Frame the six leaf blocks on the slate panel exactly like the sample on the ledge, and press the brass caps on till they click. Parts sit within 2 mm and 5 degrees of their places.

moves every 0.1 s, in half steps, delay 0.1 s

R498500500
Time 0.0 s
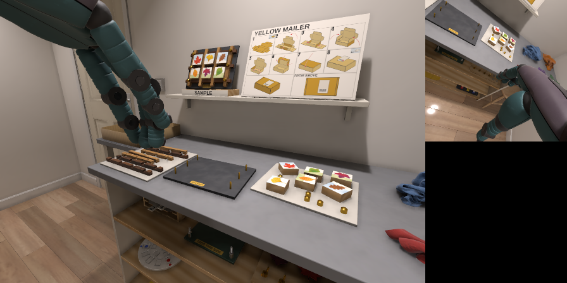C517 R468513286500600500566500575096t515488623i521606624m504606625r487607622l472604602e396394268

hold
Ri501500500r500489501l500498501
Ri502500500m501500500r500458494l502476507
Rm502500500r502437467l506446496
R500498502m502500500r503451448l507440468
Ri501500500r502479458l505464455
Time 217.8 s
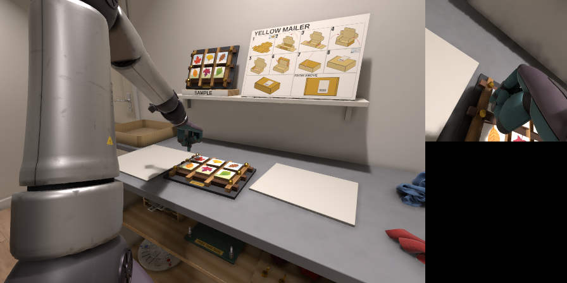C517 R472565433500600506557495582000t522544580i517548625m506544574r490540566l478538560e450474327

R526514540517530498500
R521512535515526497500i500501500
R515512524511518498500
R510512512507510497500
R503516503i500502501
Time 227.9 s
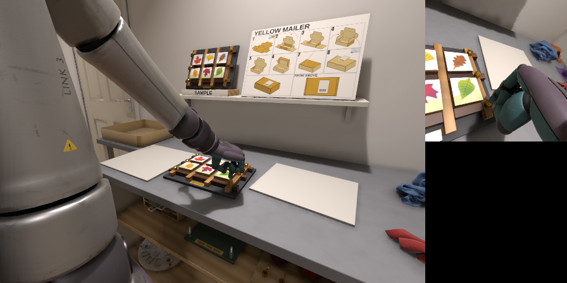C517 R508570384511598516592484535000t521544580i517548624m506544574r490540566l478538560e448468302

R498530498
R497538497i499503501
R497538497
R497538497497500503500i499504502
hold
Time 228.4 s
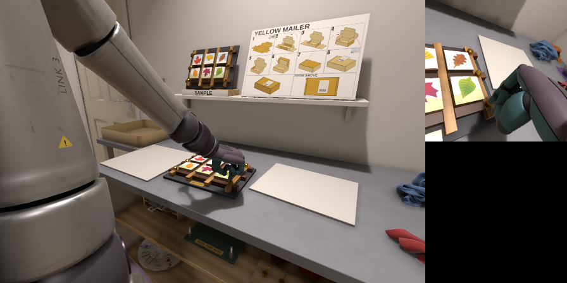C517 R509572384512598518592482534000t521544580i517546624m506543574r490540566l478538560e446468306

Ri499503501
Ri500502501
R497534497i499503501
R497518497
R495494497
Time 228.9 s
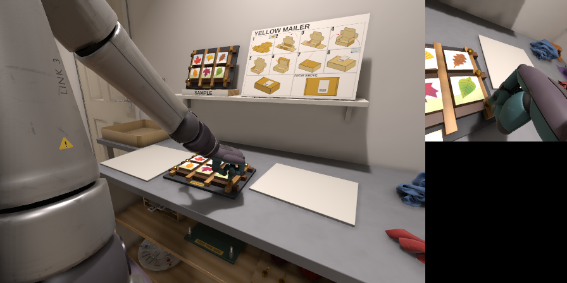C517 R508572384511598517593483534000t521544580i518545624m506544574r490540566l478538560e446468306

R477468493494498501500i499503501
R455442488494496501500i499503501
R424440481492494500500i500501500
R403458475490492500500
R389472474488490499500
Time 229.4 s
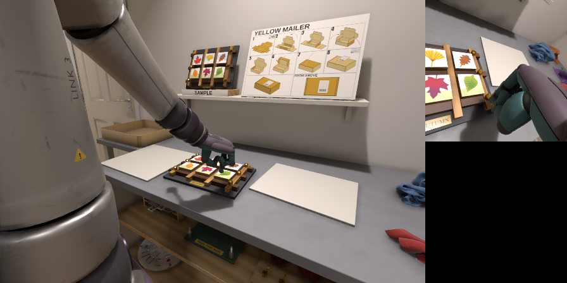C517 R499563382511599513592485537000t521544580i517548624m506544574r490540566l478538560e457467292

R385478473488490499500i500499500
R384478470488490499500i500498500
R384478470488490499500i500499500
R383478472488490499500i500501500
R385480473488490499500e488498508
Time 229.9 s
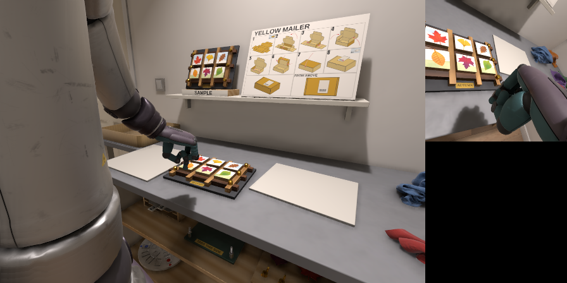C517 R473558376511599505588487545000t521544580i517547624m506543574r490540566l478538560e467468284

R385480473488490499500
R389480474488492497500i500502501
R405484477490492498500i500502501
R428488484492494500500
R459492489
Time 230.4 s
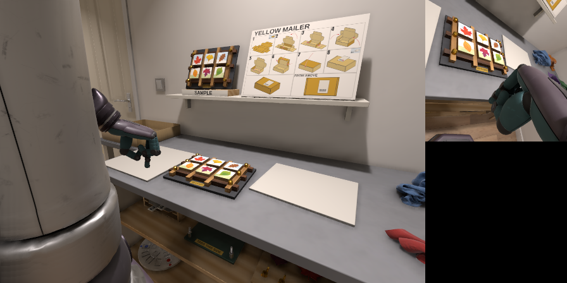C517 R449554370514599498585489552000t521544580i518547624m506543574r490540566l478538560e464467286

R483496494
hold
hold
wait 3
R502502498
hold
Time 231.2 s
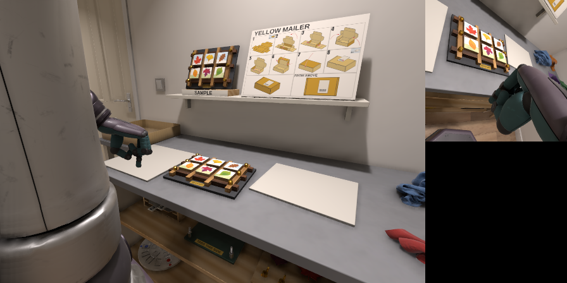C517 R445553369513599496584491553000t521544580i518548624m506543574r490540566l478538560e462467288

hold
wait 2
Rt499501508i498509503
Rt498492529i497528504
Rt495468542i497545502l501500500
Rt495449532i499547497
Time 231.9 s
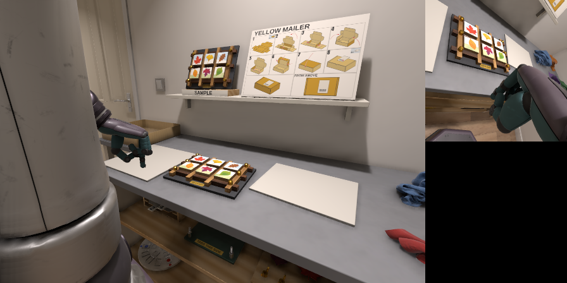C517 R445553369513599496584491553000t520541601i515564628m506543574r490540566l478538560e462467288

Rt497456513i501533495
Rt499473499i501516496
Rl501501500
hold
R502500500t500503501i500498501
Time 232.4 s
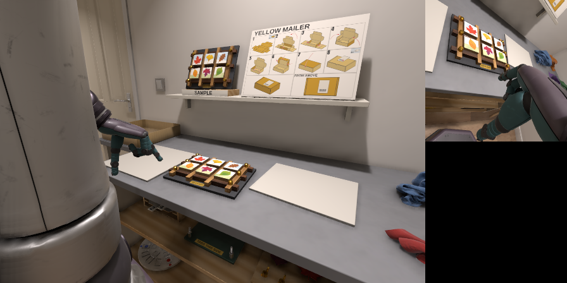C517 R445553369513599496584491553071t515489623i516606624m506544574r490540566l479539560e462467288

R509502514500496500500t499517502i499488502
R517504534500492502500t500516501
R529508564501484504500t500512500i500487500
R540512591501480506500t500509500i500490500
R546514606503476507500t500513500i500490500
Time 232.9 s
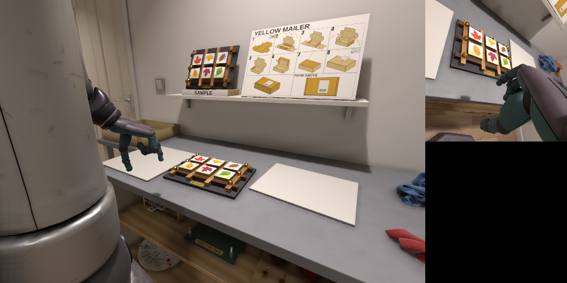C517 R449555377511599497581493558046t515505625i515590626m506544574r490540566l479539560e460467289

R549516615503474507500t500513500i500489500
R551516615503472507500t500510500i500489500
R552516618502472509500t500509500i500488500
R552514618502472509500t500500499i500497499
R550514617502474509500t501514497i502484497m500500498r500501498l500500499
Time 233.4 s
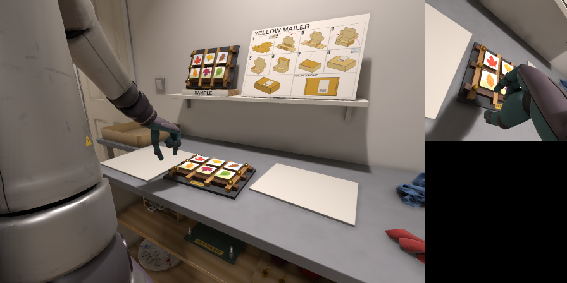C517 R459559403506600498568497574021t515522625i515573626m506543574r490540566l479539560e449467301

R551518615503474507500t500503500i500495500m500500501r501500500l500499500
R549522613503474507500m500500501
R538534586503480507500t501510498i501491498m500501500r500500499l500500499
R524546550501488504500t500499500i500501500m500501500r499500500l500501500
R510540519i499503501m500500501
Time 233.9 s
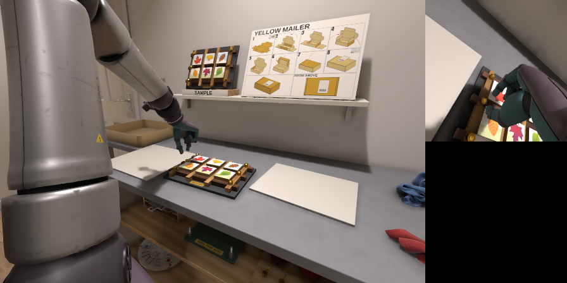C517 R469564427501600499553500585006t516532623i516561624m506544573r490540565l478539559e446473322

R501522504r500500501
hold
hold
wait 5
R498496498t500502500i500497499
Rt501506499i501492498m500500498r500500499l501500499
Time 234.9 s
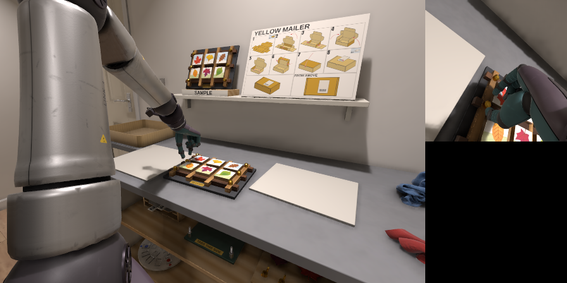C517 R469569429500600499552500585014t515526624i515567626m506544575r490540566l478539559e446474327

R499500496t500501500i500498500m500500499r500500499l501500500
R501510496i500502501r500500501
R501518494502500500500t499499501m500500501r500500501
R501520496
R501520496
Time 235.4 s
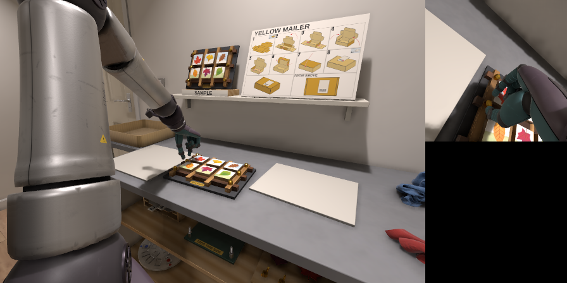C517 R469570429500600500552500585012t515528624i516565626m506543574r490540566l479539559e446475327

R498518498i499500500
R498516498
hold
R500504498
hold
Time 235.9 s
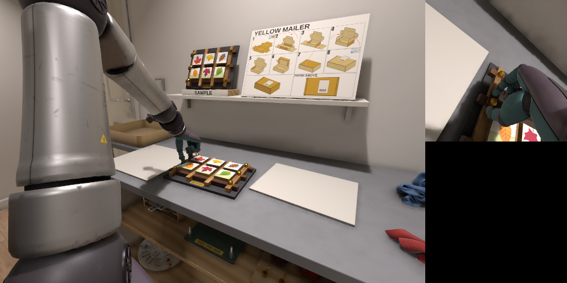C517 R469574428500600500552500585011t515528625i515566626m506543574r490540566l479539559e445476329

hold
Rt500504500i500496500
Rt500506500i501493500
Rt500506500i501493500
Rt500506500i501493500
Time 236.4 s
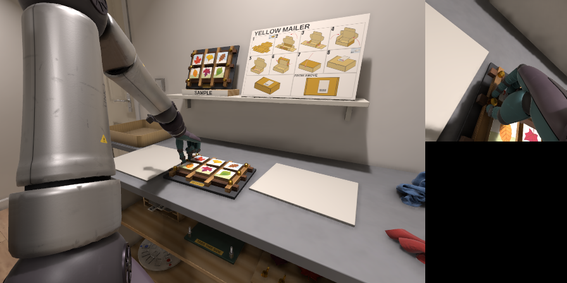C517 R469574428500600500552500585005t515532625i515561626m506543574r490540566l479539559e445476329

Rt500500499i501493499
R500498498t501507498i501492498r500500499
Rt501515495i502486494m500500497r500500497l500500498
Rt502522492i503480491
Rt502522492i504480491m500500497r500500497l500500497
Rm500500497r500500497
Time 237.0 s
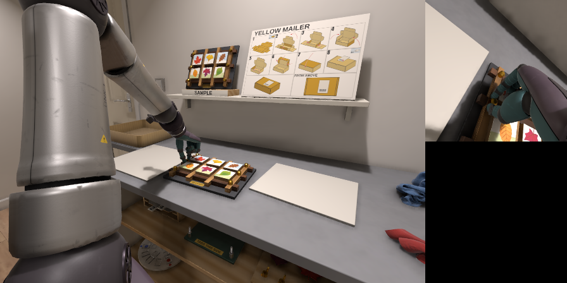C517 R469574429500600500552500585002t515534624i516557626m506544572r490540564l479540558e445476329

Rm500500497r500500497l501501498
R501494496t502519493i499484493m500500497r500500497l501501498
R505490497t503519493i498485493m500500497r500500497l500501498
Rm500500497l500500498
Ri501491496m500500497r500501497l500500498
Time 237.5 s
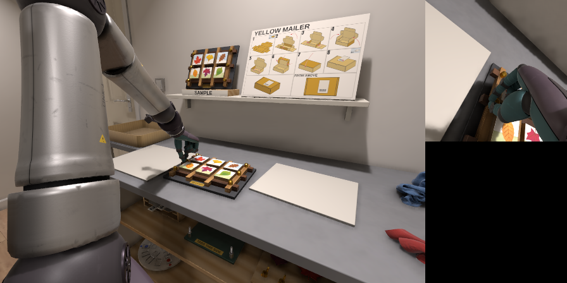C517 R467574429500600500552500586000t516540623i518547622m506544567r490540560l479541554e445476329

Rt502515494m500500497l500501498
hold
Rt501497501i499504503m500500510r500499509l500498507
hold
Rt502499501i499503502
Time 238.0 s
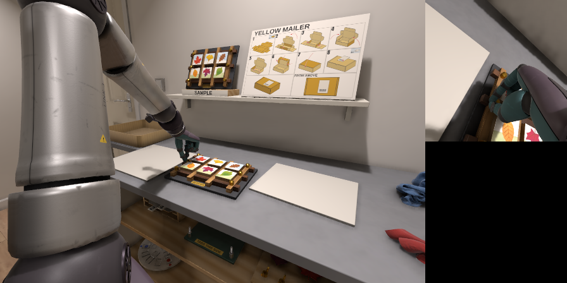C517 R468574428500600500552500585000t513538623i518548623m506543566r491540559l479540554e445475328

Rt502510498i500499499m500500501r499501501
R505490497t502517495i501492496m500500497r500500497l501501498
R505472497t503519494i502490495r500500497
R505460497t503516494m500500497r500500497l501501497
Rm500500497r500500497l500500498
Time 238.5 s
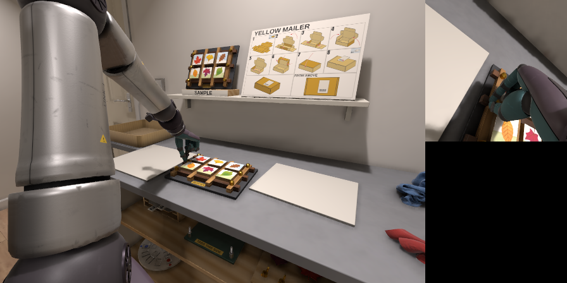C517 R468572429500600500552500585000t513540624i518548624m506544572r490540564l479540557e445475328

R500486498t503514495m500500497r500500497l500500498
Rt503513495i500490495m500500497r500500497l500500498
Rm500500497r500500497l500501498
Rt503511496i500491496m500500499r500500499l500500499
Rt502501499i499500499m500500503r500500502l500500502
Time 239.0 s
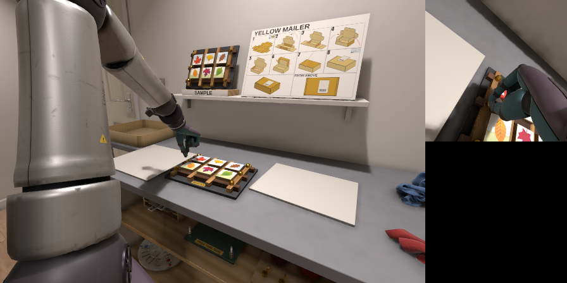C517 R469568428500600500552500585000t513541624i519549624m506544566r490540559l479541553e446474326

Rt502491500i498511501m500500506r500500504l501498503
Rt501488501i498516502m500500506r500499504l500499506
Ri497513501m500500504r500500502
Rr500500502l500500502
Rm500500501
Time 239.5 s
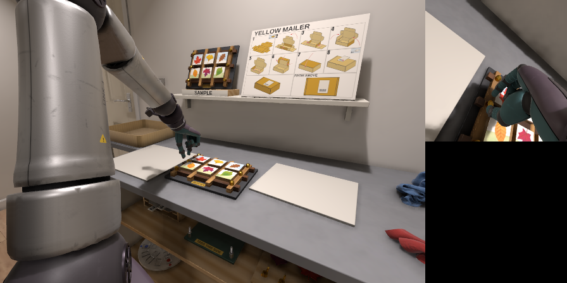C517 R469568429500600500552500585009t515529624i516564625m506543574r490539563l478539559e446474326

Rr500500502l501500500
R496492491500502500500r500501501
R488478479500506500500r500501501
R474470458502512500500
R458470431502522500500
R446476410504528499500
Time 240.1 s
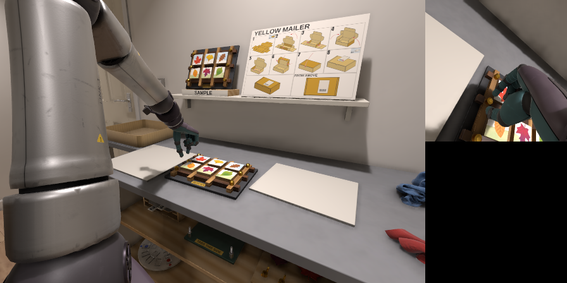C517 R467566425500600500555500583011t515528625i515565625m506544574r491540566l479539559e445473322

R440478399504532499500
R439480397502534498500
R439480397502534498500
R438482398502534498500
R439482397502534498500
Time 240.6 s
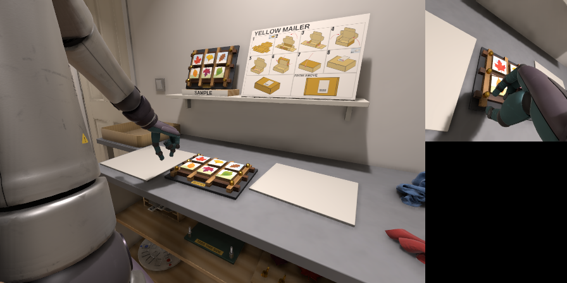C517 R454561404501600503573497568011t515528625i515565625m506544574r491540566l479539559e445468304

R439482397500534498500
R438480398500534498500
R444482408500530498500
R455486425500526498500
R470490448500518500500
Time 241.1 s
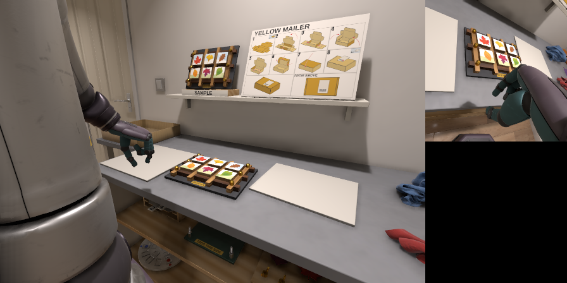C517 R440557382503600505588494547011t515528625i515565625m506544574r491540566l479539559e453467294

R484496472
R494498489
R500500498498500500500
hold
hold
